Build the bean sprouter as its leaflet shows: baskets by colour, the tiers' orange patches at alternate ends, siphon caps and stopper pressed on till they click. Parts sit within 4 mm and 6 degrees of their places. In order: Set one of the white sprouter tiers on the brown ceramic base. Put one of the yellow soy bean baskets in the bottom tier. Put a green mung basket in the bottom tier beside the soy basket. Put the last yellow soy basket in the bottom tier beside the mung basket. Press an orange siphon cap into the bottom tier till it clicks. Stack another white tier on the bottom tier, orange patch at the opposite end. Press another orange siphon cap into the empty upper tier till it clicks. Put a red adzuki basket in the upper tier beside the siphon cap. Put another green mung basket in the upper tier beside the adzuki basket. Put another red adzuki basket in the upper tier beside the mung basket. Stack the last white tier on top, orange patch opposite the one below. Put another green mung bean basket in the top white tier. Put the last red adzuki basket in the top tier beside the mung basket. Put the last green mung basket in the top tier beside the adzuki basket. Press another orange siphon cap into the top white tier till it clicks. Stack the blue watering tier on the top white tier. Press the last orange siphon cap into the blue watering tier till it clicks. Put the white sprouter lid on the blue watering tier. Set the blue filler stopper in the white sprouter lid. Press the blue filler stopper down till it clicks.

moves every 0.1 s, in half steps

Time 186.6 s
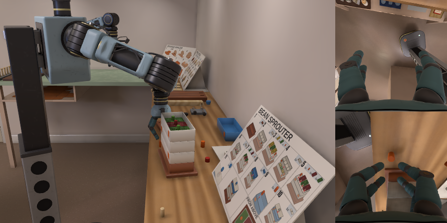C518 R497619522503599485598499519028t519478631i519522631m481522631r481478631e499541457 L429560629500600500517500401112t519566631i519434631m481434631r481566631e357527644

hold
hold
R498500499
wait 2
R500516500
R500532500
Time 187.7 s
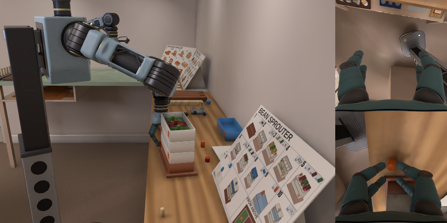C518 R497627522503599485598500519021t519482631i519519631m481519630r481481631e498545459 L429560629500600500517500401112t519566631i519434631m481434631r481566631e357527644

Rt500505500i500496500m500496500r500504500
Rt500505500i500496500r500504500
R499500497t500505500i500496500m500496500r500504500
Rt500501500i500499500r500504500
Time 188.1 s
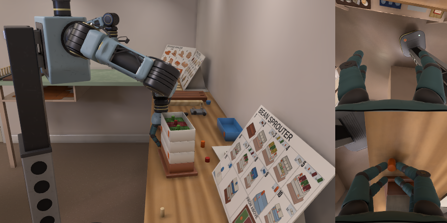C518 R497628522503599486598500519014t519486631i519517631m481515630r481485631e498545459 L429560629500600500517500401112t519566631i519434631m481434631r481566631e357527644

Rt500499500i500501500m500496501r500504500
Rr500504500
Rm500496501r500504501
Rm500495500r500504500
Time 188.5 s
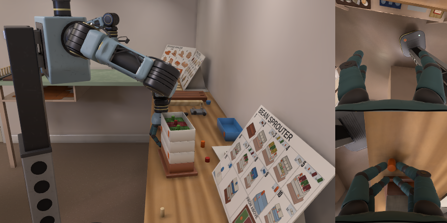C518 R498628522503599486598500519017t519485631i519518631m481511631r481489631e498545459 L429560629500600500517500401112t519566631i519434631m481434631r481566631e357527644

Rm500494500r500505500
Rm500494500r500506500
Rt500502499i500498499m500498499r500502499
Rt500506498i500492498m500494497r500506497
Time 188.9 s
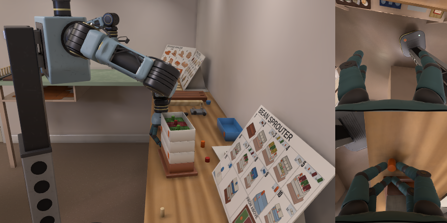C518 R497628522503599486598500519016t519486631i519518631m481507631r481493631e498545459 L429560629500600500517500401112t519566631i519434631m481434631r481566631e357527644

Rt500505500i500495500m500497499r500503500
Rt500501500i500498500m500496499r500503499
Rt500504499i500493498m500492497r500508497
R498494499t500506496i500488495m500487494r500512494
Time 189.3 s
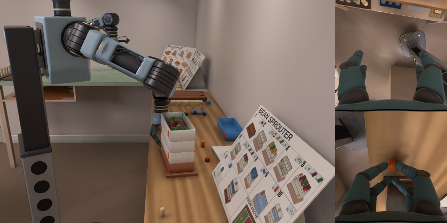C518 R497628522503599486598500519014t519487631i519517631m481506631r481494631e498545459 L429560629500600500517500401112t519566631i519434631m481434631r481566631e357527644

R498472499i500489495m500488494
R498442499t500507497i500488495m500487494r500513494
R499412497i500489496
R499392497e510456485
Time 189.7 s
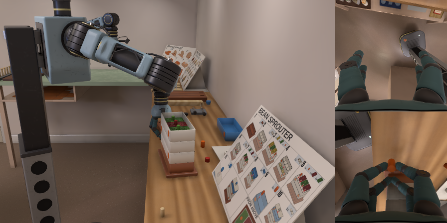C518 R497617522503599486598500519012t519487630i519516630m481506631r481495631e499542457 L429560629500600500517500401112t519566631i519434631m481434631r481566631e357527644

R499382497e511452488
R498380499e510452490
R498378499
R499378497
